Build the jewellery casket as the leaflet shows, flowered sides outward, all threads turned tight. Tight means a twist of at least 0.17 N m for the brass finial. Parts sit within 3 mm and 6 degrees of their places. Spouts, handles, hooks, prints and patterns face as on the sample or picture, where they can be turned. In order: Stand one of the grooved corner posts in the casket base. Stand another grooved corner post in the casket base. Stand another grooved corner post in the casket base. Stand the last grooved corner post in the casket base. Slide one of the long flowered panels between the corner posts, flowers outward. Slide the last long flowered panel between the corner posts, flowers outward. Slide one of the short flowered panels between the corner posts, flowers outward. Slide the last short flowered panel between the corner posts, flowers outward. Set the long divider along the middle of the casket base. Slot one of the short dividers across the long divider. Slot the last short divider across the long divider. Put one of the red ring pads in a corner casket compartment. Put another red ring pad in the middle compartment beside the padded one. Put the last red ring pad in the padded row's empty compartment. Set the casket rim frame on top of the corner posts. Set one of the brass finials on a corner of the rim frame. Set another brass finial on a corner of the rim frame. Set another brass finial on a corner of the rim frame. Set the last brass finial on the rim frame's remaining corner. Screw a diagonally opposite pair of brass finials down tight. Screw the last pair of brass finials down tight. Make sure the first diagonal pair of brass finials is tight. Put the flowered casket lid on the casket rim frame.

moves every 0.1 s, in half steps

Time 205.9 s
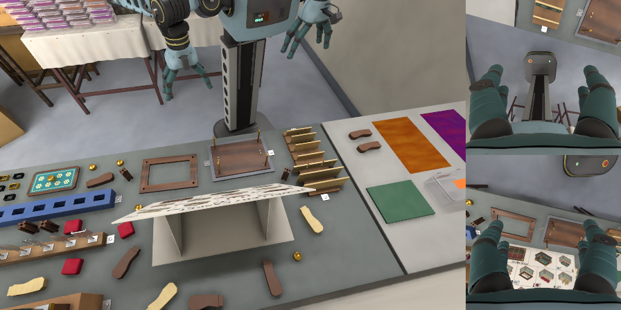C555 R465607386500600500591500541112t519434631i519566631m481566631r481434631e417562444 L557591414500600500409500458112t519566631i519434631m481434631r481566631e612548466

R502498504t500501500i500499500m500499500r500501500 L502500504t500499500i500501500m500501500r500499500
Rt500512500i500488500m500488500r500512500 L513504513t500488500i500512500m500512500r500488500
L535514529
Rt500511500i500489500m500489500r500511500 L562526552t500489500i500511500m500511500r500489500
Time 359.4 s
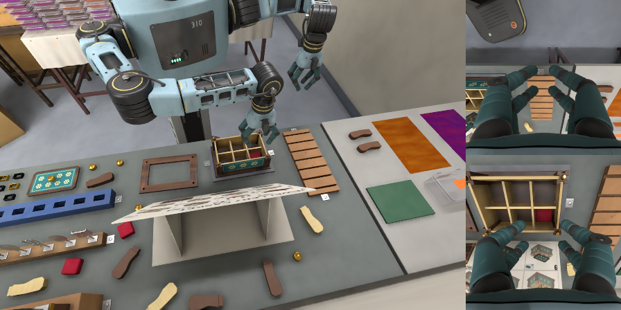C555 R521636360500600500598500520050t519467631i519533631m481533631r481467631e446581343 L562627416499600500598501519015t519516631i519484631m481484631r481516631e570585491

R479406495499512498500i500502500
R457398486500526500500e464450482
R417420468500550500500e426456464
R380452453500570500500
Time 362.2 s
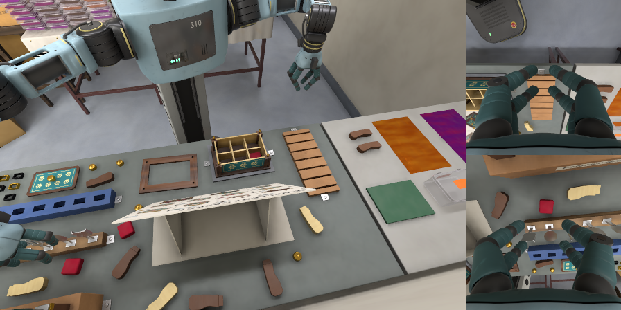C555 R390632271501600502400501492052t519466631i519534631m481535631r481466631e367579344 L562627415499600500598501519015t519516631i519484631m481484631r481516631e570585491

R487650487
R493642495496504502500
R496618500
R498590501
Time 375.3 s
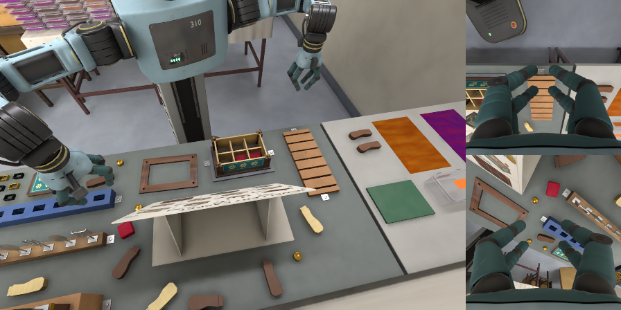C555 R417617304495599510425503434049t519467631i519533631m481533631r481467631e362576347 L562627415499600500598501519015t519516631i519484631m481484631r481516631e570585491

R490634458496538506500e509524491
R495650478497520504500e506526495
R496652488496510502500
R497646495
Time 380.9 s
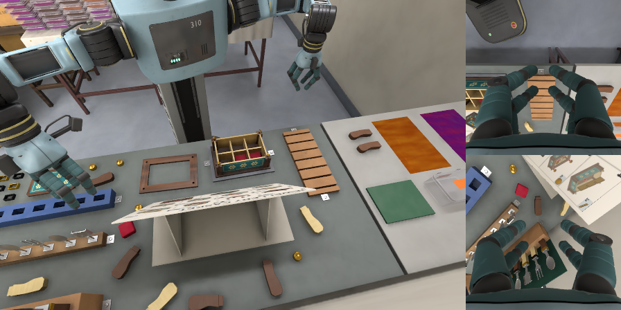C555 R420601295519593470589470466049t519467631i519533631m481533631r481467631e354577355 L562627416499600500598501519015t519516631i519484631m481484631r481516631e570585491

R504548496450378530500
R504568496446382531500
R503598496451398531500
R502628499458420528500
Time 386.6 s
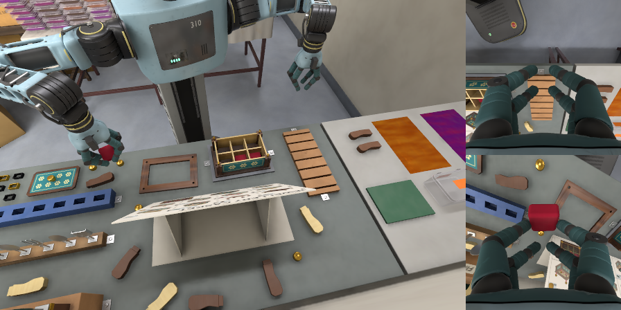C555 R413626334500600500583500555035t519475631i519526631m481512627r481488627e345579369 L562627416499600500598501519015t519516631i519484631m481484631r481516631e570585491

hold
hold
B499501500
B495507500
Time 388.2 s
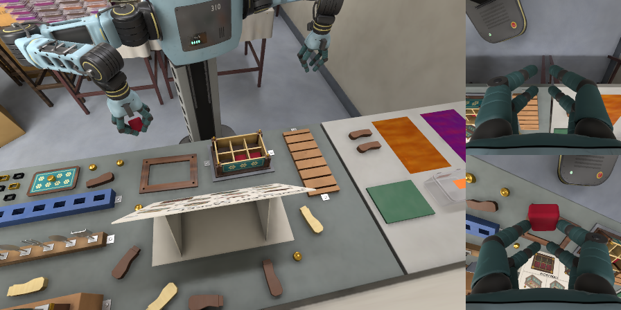C555 R426627362500600500583500555035t519475631i519526631m481512627r481488627e359579397 L576627444499600500598501519015t519516631i519484631m481484631r481516631e583585519

hold
hold
hold
hold
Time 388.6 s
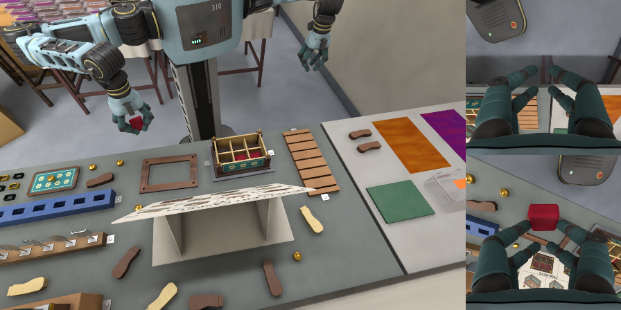C555 R427626363500600500583500555035t519475631i519526631m481512627r481488627e359579397 L576627444499600500598501519015t519516631i519484631m481484631r481516631e583585519

hold
hold
R521500501500490496500
R543502496502478490500
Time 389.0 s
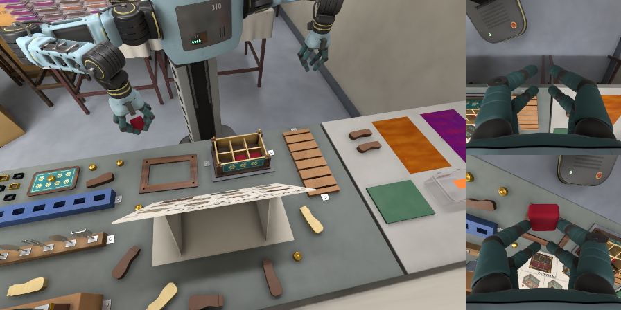C555 R428626363501600500582499558035t519475631i519526631m481512627r481488627e359579397 L576627444499600500598501519015t519516631i519484631m481484631r481516631e583585519

R574504492502464481500
R597504489502452477500
R619506487498444470500
R632510487496436466500
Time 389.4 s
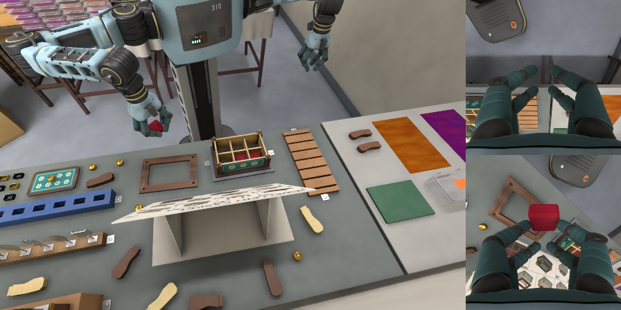C555 R446628361514599503562488578035t519475631i519526631m481512627r481488627e365581387 L576627444499600500598501519015t519516631i519484631m481484631r481516631e583585519

R639514488493434463500
R641518487490432462500
R643524486485434461500
R640530485482436460500e573526445
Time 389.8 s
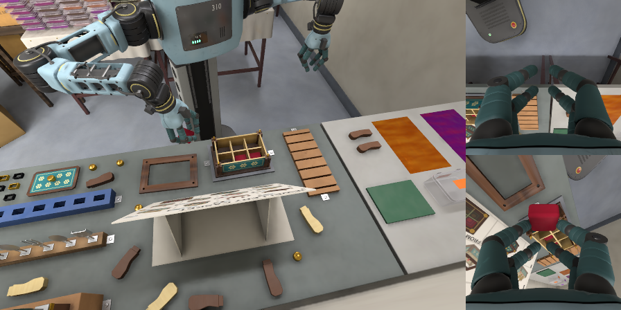C555 R470631358532594508523484596035t519475631i519526631m481512627r481488627e377585375 L576627444499600500598501519015t519516631i519484631m481484631r481516631e583585519

R636536485480440461500e572528452
R628540487478444462500e570530460
R611540489480452465500
R589538491481460471500
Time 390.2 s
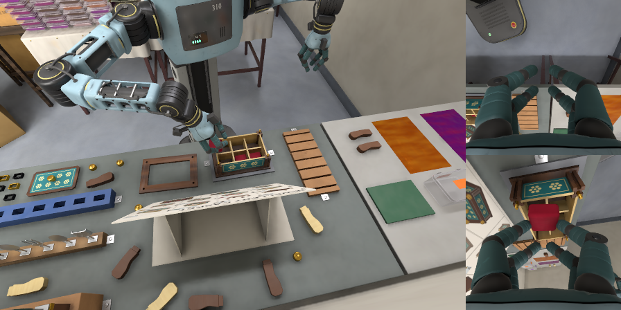C555 R492638356548587511489493599035t519475631i519526631m481512627r481488627e390590367 L576627444499600500598501519015t519516631i519484631m481484631r481516631e583585519

R559540493486474480500
R532540497
R512530501495496494500
hold
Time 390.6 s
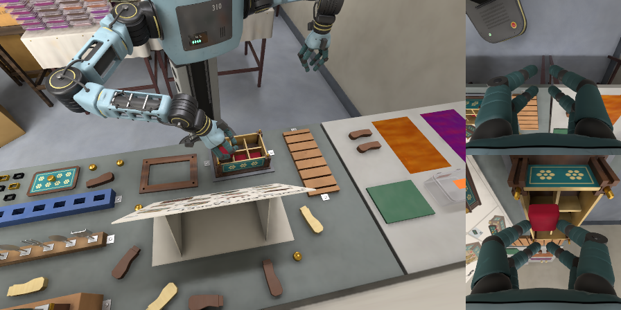C555 R498644355553584512480499598034t519475631i519526631m481512627r481488627e395594366 L576627444499600500598501519015t519516631i519484631m481484631r481516631e583585519

R498504501499500498500
hold
hold
hold
R498508501
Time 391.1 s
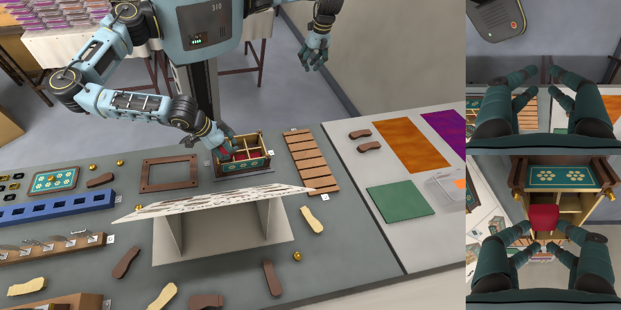C555 R498644355553584512480499598034t519475631i519526631m481512627r481488627e394594366 L576627444499600500598501519015t519516631i519484631m481484631r481516631e583585519

R496518502
R496524502
R498522501
R498514501
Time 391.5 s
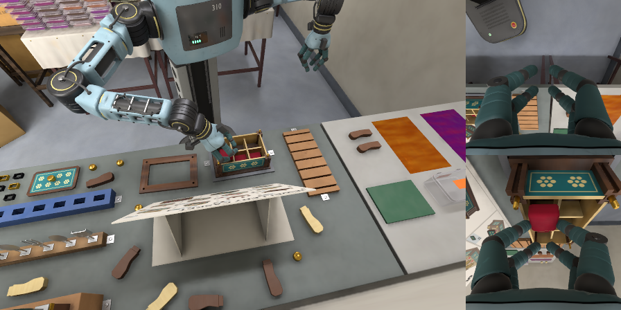C555 R498647355553584512480499598034t519475631i519526631m481512627r481488627e394595366 L576627444499600500598501519015t519516631i519484631m481484631r481516631e583585519

hold
Rt500509498i500483495
R498500501
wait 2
Rt500505499i500491498
Rt500501500i500501500
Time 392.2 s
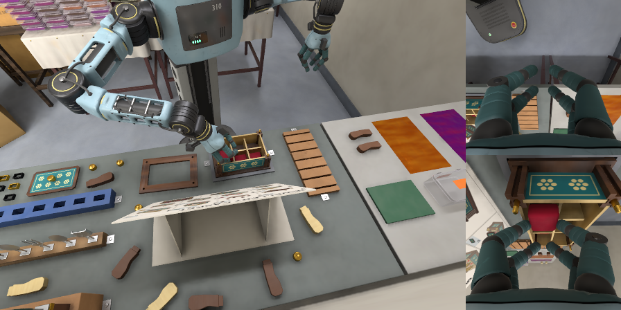C555 R498649355553584512480499598035t519475631i519526631m481512627r481488627e394596366 L576627444499600500598501519015t519516631i519484631m481484631r481516631e583585519

Rt500498500i500502500m500502500r500498500
Rt500496500i500504500m500505501r500495501
Rt500493500i500506500m500513502r500487502
Rm500514503r500486503
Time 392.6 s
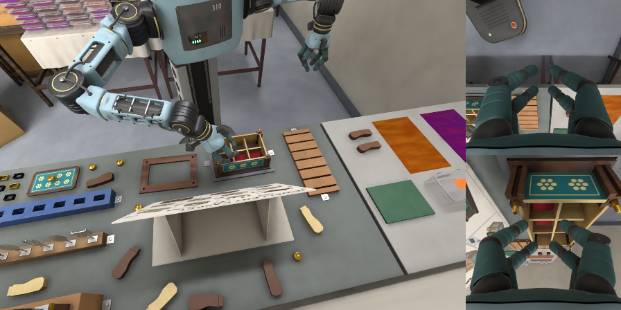C555 R498649355553584512480499598046t519469631i519531631m481519629r481481629e394596366 L576627444499600500598501519015t519516631i519484631m481484631r481516631e583585519

Rt500498500i500501500m500512502r500487502
Rm500508502r500491502
Rm500505501
hold
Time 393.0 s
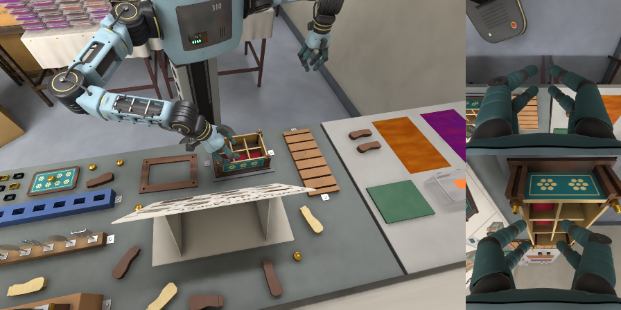C555 R498649355553584512480499598047t519469631i519532631m481529631r481470631e394596366 L576627444499600500598501519015t519516631i519484631m481484631r481516631e583585519

R498486501499500503500m500502500
R499460503498500510500r500499500
R501444502496498520500
R502444504494498532500
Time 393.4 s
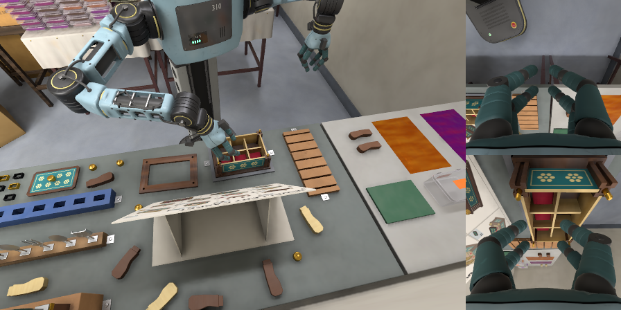C555 R498642355547588511480499598047t519469631i519532631m481531631r481469631e396594365 L576627444499600500598501519015t519516631i519484631m481484631r481516631e583585519

R501458502494500532500
R501476502
hold
R498496501499500503500
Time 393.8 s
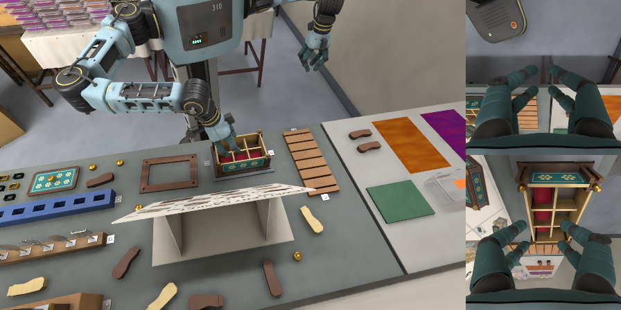C555 R498639355536593508480499598047t519469631i519532631m481531631r481469631e402590362 L576627444499600500598501519015t519516631i519484631m481484631r481516631e583585519

hold
hold
R498500501r500499500
Rt500495501i500505501m500506501r500494501
Rt500484503i500516503m500517503r500483503
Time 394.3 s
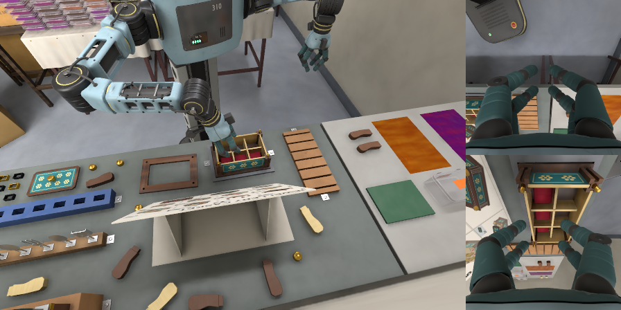C555 R498639355536593508480499598052t519466632i519534632m481533632r481466632e403590362 L576627444499600500598501519015t519516631i519484631m481484631r481516631e583585519

Rt500476501i500527501m500528501r500472501
Rt500472499i500529499m500529499r500471499
Rt500480497i500521497m500521497r500479497
Rt500489498
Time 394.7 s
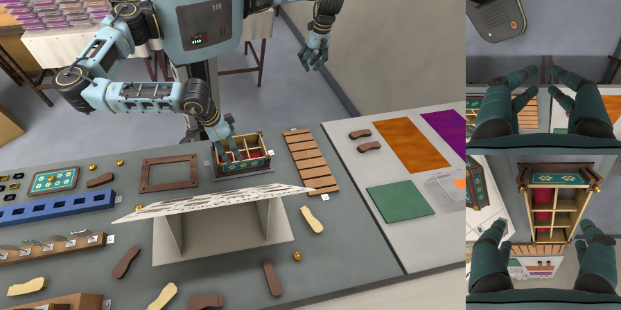C555 R498639355536593508480499598111t519436632i519563632m481563632r481437632e403590362 L576627444499600500598501519015t519516631i519484631m481484631r481516631e583585519

Rm500505499
hold
Rt500506500i500494500m500494500r500506500
Rt500512500i500488500m500488500r500512500
Rt500511500i500488500m500488500r500512500
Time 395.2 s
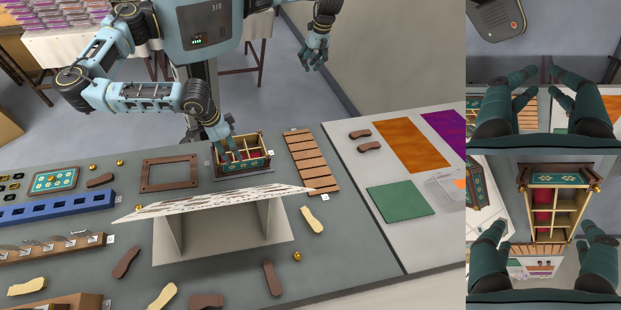C555 R498639355536593508480499598104t519440632i519560631m481560632r481440631e403590362 L576627444499600500598501519015t519516631i519484631m481484631r481516631e583585519

Rt500511500i500489500m500489500r500511500
Rt500511500i500489500m500489500r500511500
Rt500511497i500489496m500489497r500511496
Rt500511490i500489491m500489492r500511491
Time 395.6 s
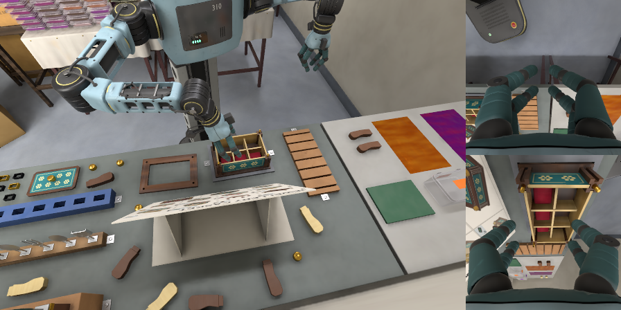C555 R498639355536593508480499598075t519455631i519546631m481547631r481454631e403590362 L576627444499600500598501519015t519516631i519484631m481484631r481516631e583585519

Rt500515483i500485484m500486485r500515484
Rt500514484i500485484m500485483r500515484
Rt500511488i500488487m500488486r500512487
Rt500504495i500495494m500492491r500505494
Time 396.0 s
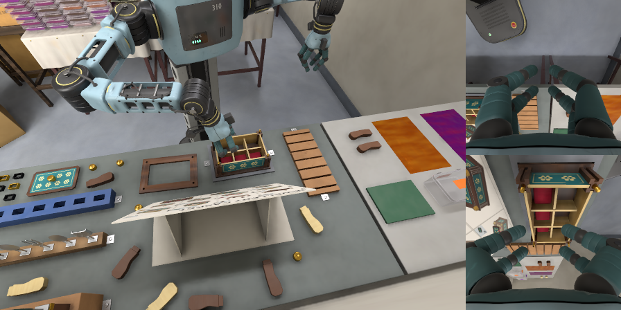C555 R498639355536593508480499598041t519472613i519529614m481530615r481471614e403590362 L576627444499600500598501519015t519516631i519484631m481484631r481516631e583585519

Rt500502497i500497496m500497496r500503496
Rt500501500i500499500m500499500r500501500
Rt500503498i500496498m500497499r500504498
Rt500501499i500499499m500498499r500501499
Rt500502499i500496498m500496498r500504498
Rt500499501i500501500m500501500r500499500
Ri500501500r500499500
hold
Rt500499500m500501500
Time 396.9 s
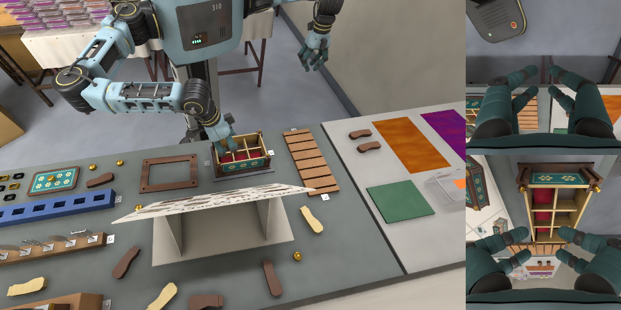C555 R498639355536593508480499598035t519474610i519526610m481526610r481474610e403590362 L576627444499600500598501519015t519516631i519484631m481484631r481516631e583585519

hold
hold
hold
R498498501
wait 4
R495500503
R475506504497500504500
R449516506497502508500
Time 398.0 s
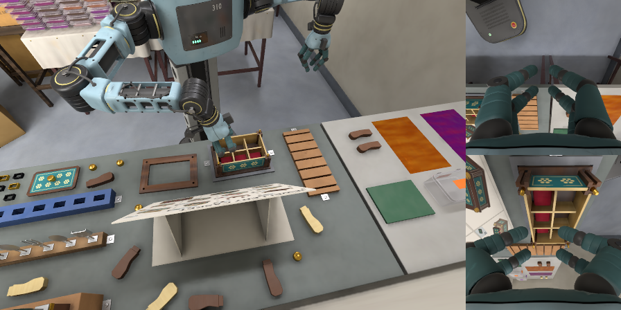C555 R496639355535593508480499598035t519474610i519526610m481526610r481474610e402590363 L576627444499600500598501519015t519516631i519484631m481484631r481516631e583585519

R417528508498502514500e448492517
R391538510498502519500
R374544512497502521500
R368548513496504522500
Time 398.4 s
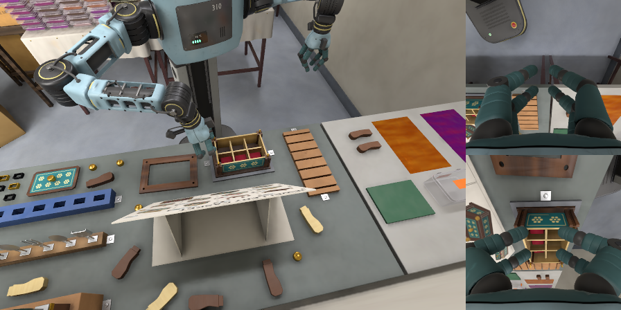C555 R478646357526597505482499598035t519474610i519526610m481526610r481474610e391589367 L576627444499600500598501519015t519516631i519484631m481484631r481516631e583585519

R366552514496504524500
R366556514496504524500
R366558514496502524500
R367558511495502525500
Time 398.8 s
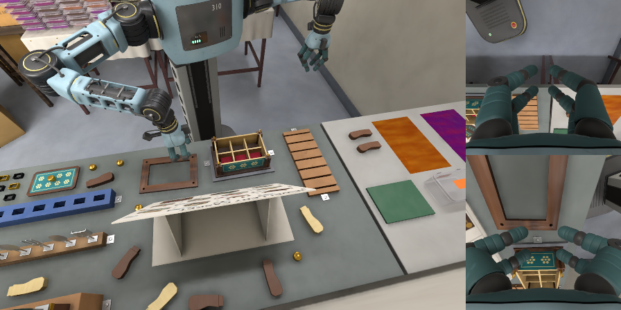C555 R455655358513599502484500599035t519474610i519526610m481526610r481474610e377588376 L576627444499600500598501519015t519516631i519484631m481484631r481516631e583585519

R376556511496502524500
R391552510497504521500
R420548509496502515500
R449542506498502510500
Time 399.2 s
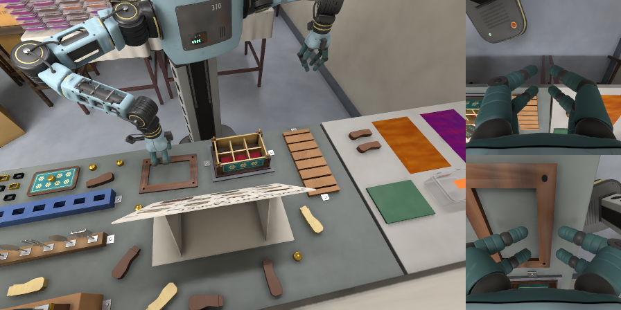C555 R438664360502600500486500599035t519474610i519526610m481526610r481474610e368587384 L576627444499600500598501519015t519516631i519484631m481484631r481516631e583585519

R475528504
R490514503
hold
hold
hold
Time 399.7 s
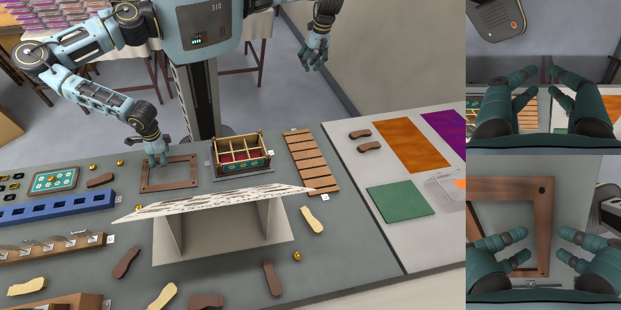C555 R435667360500600500486500599035t519474610i519526610m481526610r481474610e367587385 L576627444499600500598501519015t519516631i519484631m481484631r481516631e583585519

R501512502
R501524502
R501532502498502501500
R499530503
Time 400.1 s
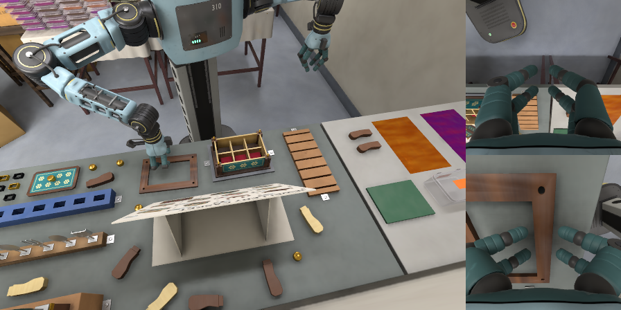C555 R436671360500600500486500599035t519474610i519526610m481526610r481474610e368588384 L576627444499600500598501519015t519516631i519484631m481484631r481516631e583585519

R499522503
R499514503
hold
hold
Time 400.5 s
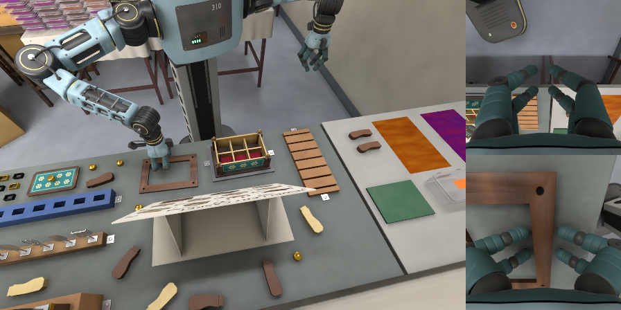C555 R436673360500600499487500599035t519474610i519525610m481526610r481474610e369589383 L576627444499600500598501519015t519516631i519484631m481484631r481516631e583585519

Rt500504499i500497499m500496499r500503499
hold
Ri500497499r500503499
Rt500506499i500495499m500495499r500505499
Ri500495500m500495500r500505500
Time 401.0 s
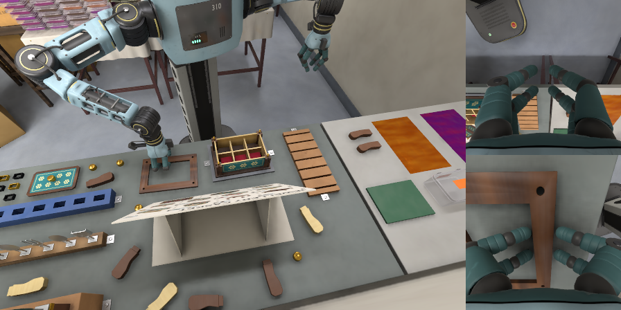C555 R436673360500600500487500599027t519479609i519522609m481522609r481478609e369589383 L576627444499600500598501519015t519516631i519484631m481484631r481516631e583585519

Rt500505500i500495500m500495500r500505500
Rt500499500i500500501m500501500r500505500
Rt500503498i500496497m500496497r500504497
Rt500509494i500487491m500487491r500513491
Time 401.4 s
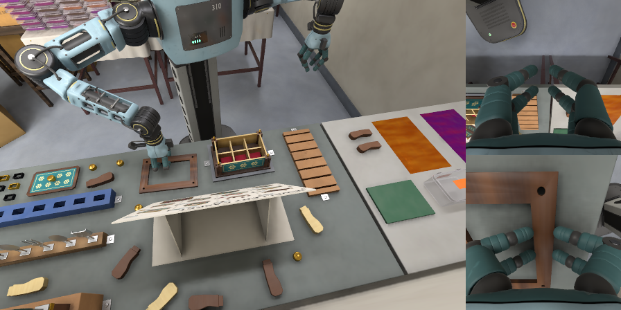C555 R436673360500600500487500599022t519482609i519520609m481520609r481482609e369589383 L576627444499600500598501519015t519516631i519484631m481484631r481516631e583585519

Rt500514490i500480484m500479484r500519484
Rt500514489i500479483m500479483r500520483
R498498501t500511492i500483487m500483487r500516487
R498494501m500483486r500517486
